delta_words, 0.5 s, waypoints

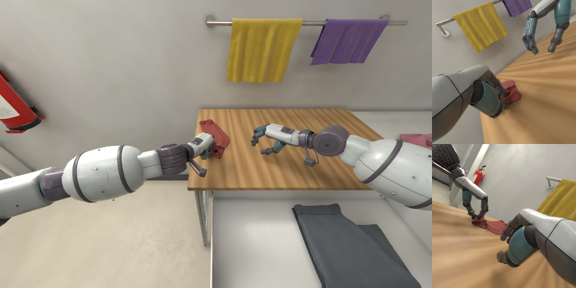R 188 453 485, -35 88 32, -66 -47 59, 30, tips 21 33 153, 30 83 155, 6 84 154. L -27 497 492, 20 89 40, -39 45 -80, 0, tips 22 -52 151, 28 -72 155, 6 -69 153. Base. Head 0 42. Camera 673, 0 67 74, 100 0 0

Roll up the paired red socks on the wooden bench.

R down 1 open 1t500500499i500501500 L left 3 up 17 near 6 tipnear 5 tipleft 2t502477490i500522491m501509496
